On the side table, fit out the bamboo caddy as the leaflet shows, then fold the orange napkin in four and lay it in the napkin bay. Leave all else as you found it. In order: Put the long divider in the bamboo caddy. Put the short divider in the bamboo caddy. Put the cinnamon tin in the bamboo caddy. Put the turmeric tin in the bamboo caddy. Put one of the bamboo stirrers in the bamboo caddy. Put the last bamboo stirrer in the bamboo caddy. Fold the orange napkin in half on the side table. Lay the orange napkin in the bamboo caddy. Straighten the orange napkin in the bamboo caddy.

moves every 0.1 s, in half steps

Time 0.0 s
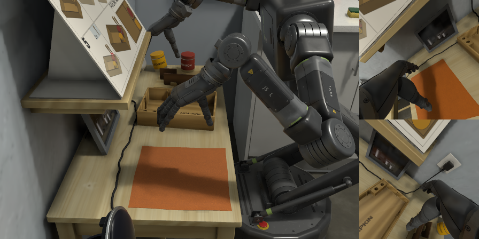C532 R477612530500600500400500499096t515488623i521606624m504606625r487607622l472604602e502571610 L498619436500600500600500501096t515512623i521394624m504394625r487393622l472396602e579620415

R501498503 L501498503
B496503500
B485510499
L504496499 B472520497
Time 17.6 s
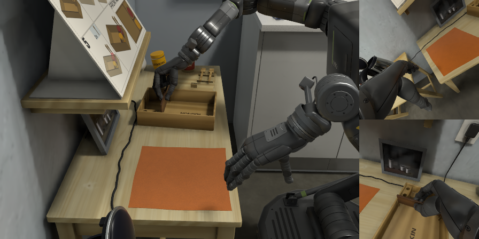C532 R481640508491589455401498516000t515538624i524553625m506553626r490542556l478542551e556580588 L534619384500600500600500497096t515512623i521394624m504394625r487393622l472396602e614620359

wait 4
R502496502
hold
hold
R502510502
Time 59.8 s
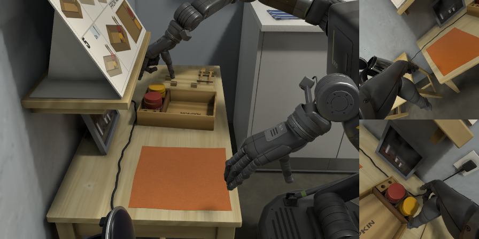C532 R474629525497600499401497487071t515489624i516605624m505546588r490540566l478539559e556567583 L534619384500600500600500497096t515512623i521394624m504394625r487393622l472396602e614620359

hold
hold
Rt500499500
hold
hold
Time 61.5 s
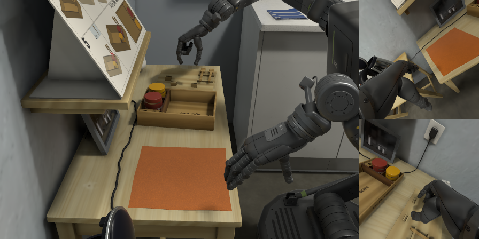C532 R503630561493597478400494506025t515517625i515569626m506543575r490540566l478539559e593574619 L535619384500600500600500497096t515512623i521394624m504394625r487393622l472396602e614620359

R578502597484514501500t500510500i499496500
R578504595484514501500t500500499i500496499
R574510593484514501500t501504499i501491498m500500498r500500499
R567530582482512501500t500504500i500499500m500501500r499500500
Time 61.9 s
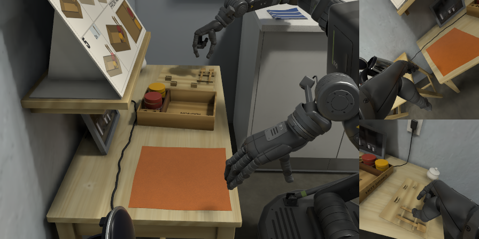C532 R517631579489594468401494516016t515523624i516563625m506543574r490540566l478539559e617583626 L535619384500600500600500497096t515512623i521394624m504394625r487393622l472396602e614620359

R556550572484512501500t500504500i500498500m500501500r499500500
R539558549486510501500t500508498i500494498m500500498r500500498l501500499
R524552530490508499500t500499500i500502500m500500501r501500500l501500501
R511532513t500500501m500500501
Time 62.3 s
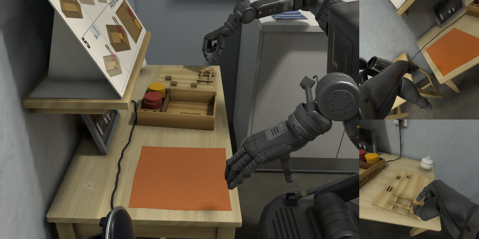C532 R525640589486591460403495523007t515530623i516559624m506544573r490540565l479539559e631589627 L535619385500600500600500497096t515512623i521394624m504394625r487393622l472396602e614620359

Rr500500501
Ri499502501
hold
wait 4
R498498498
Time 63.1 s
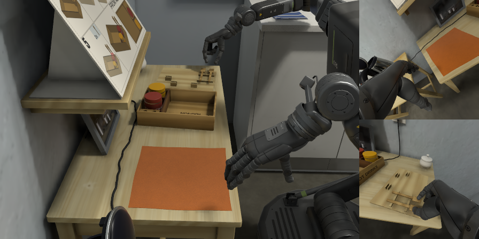C532 R526642590486590460403496524012t515528625i515565626m506544574r490540566l479539560e631589627 L535619384500600500600500497096t515512623i521394624m504394625r487393622l472396602e614620359

hold
hold
hold
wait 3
R502512500500504502500
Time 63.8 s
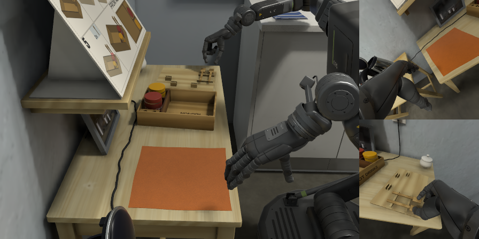C532 R526642590486590460403496524012t515528625i515565626m506544574r490540566l479539560e631589627 L535619384500600500600500497096t515512623i521394624m504394625r487393622l472396602e614620359

R504528498500506502500
R506540498500508500500
R506540498
R506534498
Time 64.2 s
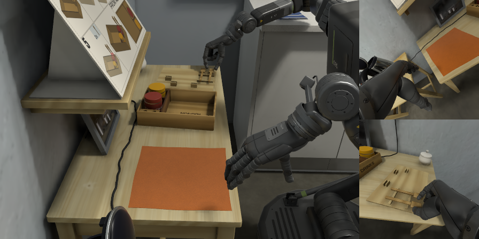C532 R527650589484590460404496528012t515528625i515565626m506544574r490540566l479539560e630589627 L535619384500600500600500497096t515512623i521394624m504394625r487393622l472396602e614620359

R506526498500502500500t500504500i500496500
R504512500t500507500i501494500
R502502500i501493500
Rt500503499i501496499
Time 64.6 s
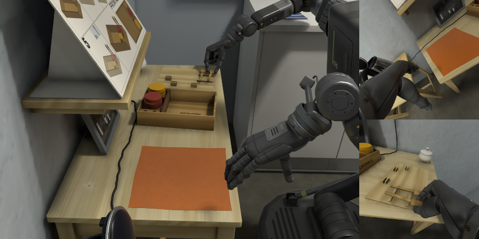C532 R527652589484590460404496528007t515531625i515563627m506544574r490540566l479539560e630589627 L535619384500600500600500497096t515512623i521394624m504394625r487393622l472396602e614620359

Rt501507497i501492497m500500498r500500499l500500498
Rt501510496i501490496m500500497r500500497
R500498500m500500497l501500497
Rt501511497m500500497r500500497
Rt501510498m500500497r500500497l501500497
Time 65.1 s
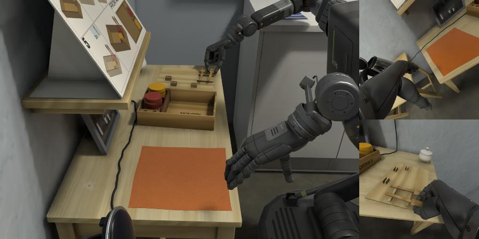C532 R527652589484590460404496528007t515531624i515561625m506544571r490540563l479539557e630589627 L535619384500600500600500497096t515512623i521394624m504394625r487393622l472396602e614620359

Rm500500497r500500497
hold
Rm500500497r500501497l500500498
hold
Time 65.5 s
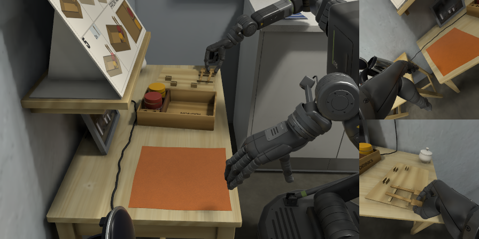C532 R527652589484590460404496528007t515531625i515561625m506544568r490540560l479540554e630589627 L535619384500600500600500497096t515512623i521394624m504394625r487393622l472396602e614620359

hold
R498478494504498502500m500500497r499501498l500501498
R495458484508496503500
R488444463518492507500
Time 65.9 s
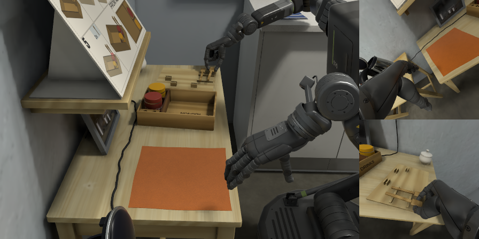C532 R527649588484591462404494527007t515531625i515561625m506545565r490541557l479540552e630589627 L535619385500600500600500497096t515512623i521394624m504394625r487393622l472396602e614620359

R481442445527488510500m500501498r500502499l500501499
R476442430535486514500
R475440426539486515500
R475442426539486515500
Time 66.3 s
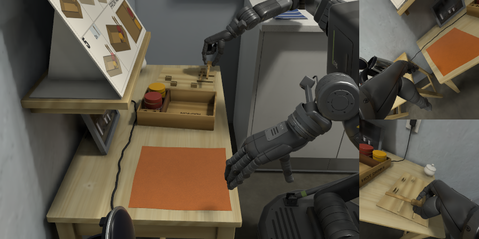C532 R523638577479596480403482517008t515531625i515561625m506545563r490543556l478541551e622586627 L535619384500600500600500497096t515512623i521394624m504394625r487393622l472396602e614620359

R475442426539484515500e416466493
R477448424537484514500e411460484
R475452422537484514500e401454476
R475462420537484514500
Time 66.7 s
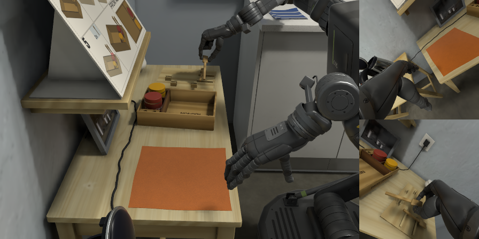C532 R519629566472596499404472503008t515531625i515561625m506545563r490543556l478541551e605579624 L535619384500600500600500497096t515512623i521394624m504394625r487393622l472396602e614620359

R473466418537486514500
R473472416537486514500
R473478414537486514500
R474484412539484515500e389460421
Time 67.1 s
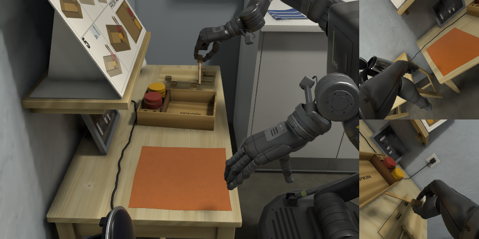C532 R512623549461589522408464484008t515531625i515561625m506545563r490543556l478541551e584572614 L535619384500600500600500497096t515512623i521394624m504394625r487393622l472396602e614620359

R472484412539484515500
R472482412539484515500
R471484414537486514500
R473484414537484514500
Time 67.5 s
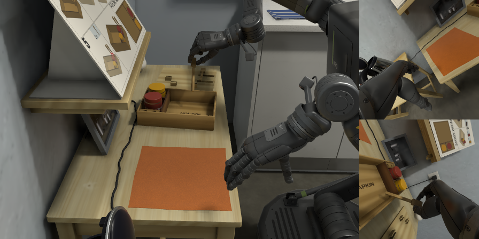C532 R506619532450577539414462465008t515531625i515561625m506545563r490543556l478541551e565565597 L534619384500600500600500497096t515512623i521394624m504394625r487393622l472396602e614620359

R473484414537484514500
R473484416537484514500
R471484414537486514500
R471484416537486514500
